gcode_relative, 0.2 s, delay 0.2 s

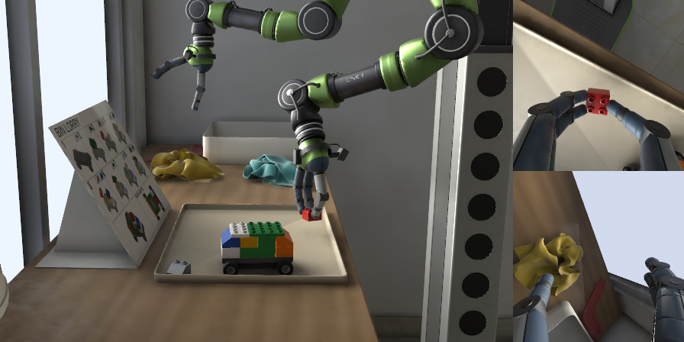R 623 -369 254, 58 -5 -81, 78 -25 57, 126, tips 0 -75 146, 12 74 147, -12 74 147. L 265 200 60, 0 -1 -100, -38 93 -1, 25, tips 0 19 144, 12 -22 147, -12 -23 147. Base. Camera 360 1599 453, 2 -98 -22, -100 -2 1

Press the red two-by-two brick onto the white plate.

T2 G91 G1 X23.5 Y34.1 Z11.2 A-0.3 B-0.2 C-2.7 S9.9
